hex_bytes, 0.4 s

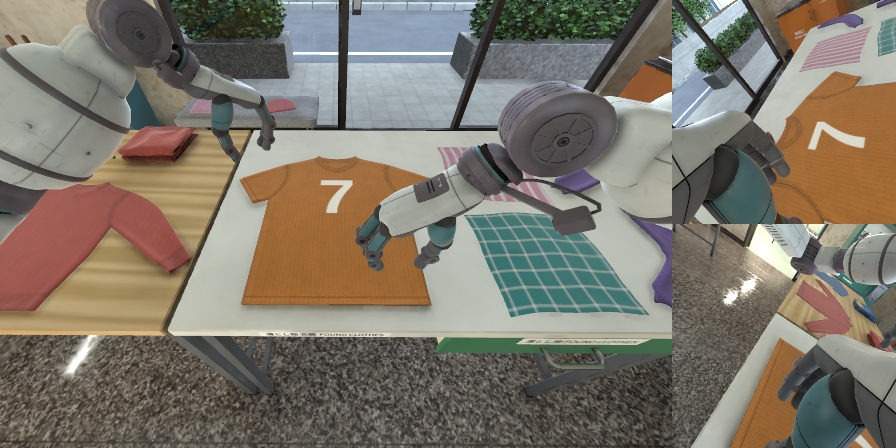R 105 356 243, 0 100 1, -100 0 5, 50, tips 22 23 153, 30 93 155, 6 93 154. L -188 309 504, 0 100 -1, -72 -1 -69, 50, tips 22 -22 153, 30 -92 154, 6 -94 154. Base. Head 0 48. Camera 1274, 0 74 67, 100 0 0

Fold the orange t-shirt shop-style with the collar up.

80180A8B48058007E394880080080080080080080080080090D42E8708017E0A6C940800800800800800800800800800800800800800800
